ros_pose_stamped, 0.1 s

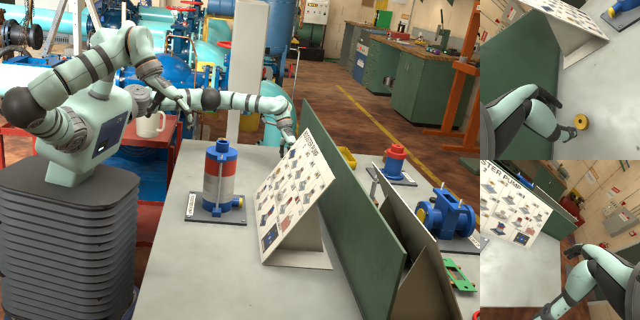R 470 -330 356, 0 0 -100, 97 -26 0, 81, tips 13 -23 96, 18 100 97, 3 101 98. L 708 347 72, 0 -1 -100, -70 71 0, 27, tips 12 -12 105, 12 -67 105, 6 -36 62. Base. Camera 849 -1354 690, -17 92 -36, 97 22 10
right_pose: {position: {x: 0.4695, y: -0.3299, z: 0.3562}, orientation: {x: -0.793, y: -0.609, z: 0.001, w: 0.001}}
right_gripper: {position: 0.0806}
right_thumb: {thumb_x: 0.0127, thumb_y: -0.0227, thumb_z: 0.0964}
right_index: {index_x: 0.0180, index_y: 0.1003, index_z: 0.0969}
right_middle: {middle_x: 0.0034, middle_y: 0.1013, middle_z: 0.0984}
left_pose: {position: {x: 0.7078, y: 0.3467, z: 0.0719}, orientation: {x: 0.380, y: -0.925, z: 0.002, w: 0.002}}
left_gripper: {position: 0.0272}
left_thumb: {thumb_x: 0.0124, thumb_y: -0.0118, thumb_z: 0.1045}
left_index: {index_x: 0.0124, index_y: -0.0669, index_z: 0.1052}
left_middle: {middle_x: 0.0055, middle_y: -0.0364, middle_z: 0.0624}
base: {forward: 0.0000, left: 0.0000, turn_left: 0.000}

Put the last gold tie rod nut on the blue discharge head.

right_pose: {position: {x: 0.4687, y: -0.3302, z: 0.3562}, orientation: {x: -0.793, y: -0.609, z: 0.000, w: 0.001}}
right_thumb: {thumb_x: 0.0128, thumb_y: -0.0225, thumb_z: 0.0965}
right_index: {index_x: 0.0181, index_y: 0.1001, index_z: 0.0970}
right_middle: {middle_x: 0.0034, middle_y: 0.1014, middle_z: 0.0983}
left_pose: {position: {x: 0.7081, y: 0.3471, z: 0.0651}, orientation: {x: 0.381, y: -0.925, z: 0.000, w: 0.000}}
left_gripper: {position: 0.0271}
left_thumb: {thumb_x: 0.0126, thumb_y: -0.0124, thumb_z: 0.1045}
left_index: {index_x: 0.0124, index_y: -0.0666, index_z: 0.1053}
left_middle: {middle_x: 0.0055, middle_y: -0.0361, middle_z: 0.0619}
base: {forward: -0.0002, left: 0.0000, turn_left: 0.000}
